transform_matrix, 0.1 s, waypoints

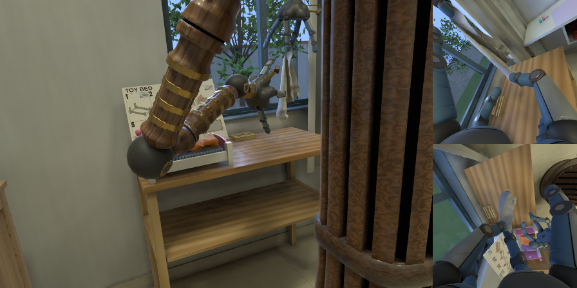R 659 -274 1191, 15 8 -99, -47 88 0, 0, tips 0 -9 181, 116 0 177, -1 6 182, -115 0 177. L 597 -143 1002, 53 -82 -23, -84 -54 -1, 32, tips 0 26 179, 146 0 157, 0 -25 179, -146 0 157. Base. Camera -446 514 1144, 90 -34 -26, -37 -92 -8
right matrix: -0.871 -0.468 0.150 0.659 -0.460 0.884 0.083 -0.274 -0.171 0.003 -0.985 1.191; gripper: 0.000; thumb: 0.000 -0.009 0.181; index: 0.116 0.000 0.177; middle: -0.001 0.006 0.182; ring: -0.115 0.000 0.177
left matrix: 0.117 -0.840 0.529 0.597 -0.202 -0.542 -0.816 -0.143 0.972 -0.011 -0.233 1.002; gripper: 0.032; thumb: 0.000 0.026 0.179; index: 0.146 0.000 0.157; middle: 0.000 -0.025 0.179; ring: -0.146 0.000 0.157
base: 0.000 0.000 0.000

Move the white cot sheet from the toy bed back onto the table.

right matrix: -0.911 -0.380 0.159 0.660 -0.375 0.925 0.061 -0.274 -0.170 -0.004 -0.985 1.192; thumb: 0.000 0.007 0.172; middle: 0.000 -0.015 0.171
left matrix: 0.107 -0.829 0.548 0.595 -0.187 -0.558 -0.808 -0.150 0.976 -0.016 -0.215 1.000; index: 0.147 0.000 0.158; middle: 0.000 -0.026 0.179
